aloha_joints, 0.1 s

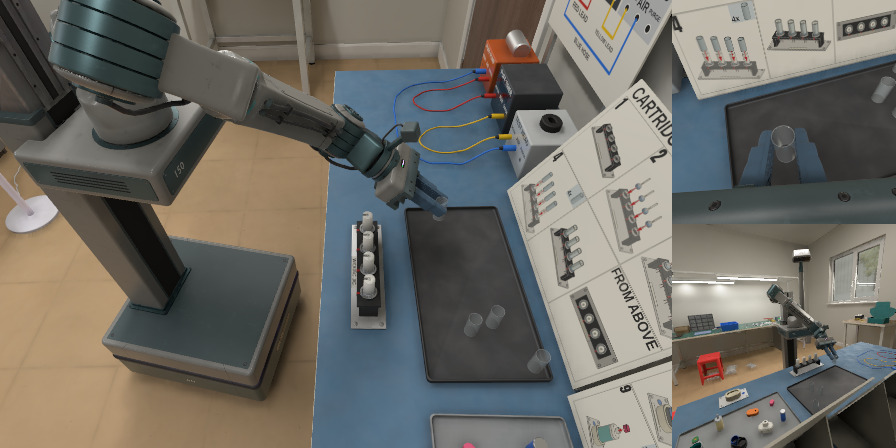R joints 48 66 53 119 21 -46 117, 660 -41 103, 80 -1 -60, -1 -100 0, 20. Torso joints 534. Base. Camera 617 -579 652, -18 63 -76, 97 22 -4
[0.846, 1.145, 0.928, 2.084, 0.367, -0.799, 2.041, 0.18, 0.534, 0.000, 0.000, 0.000]

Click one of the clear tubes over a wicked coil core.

[0.966, 1.090, 0.957, 2.251, 0.311, -0.837, 2.072, 0.00, 0.534, 0.000, 0.000, 0.000]
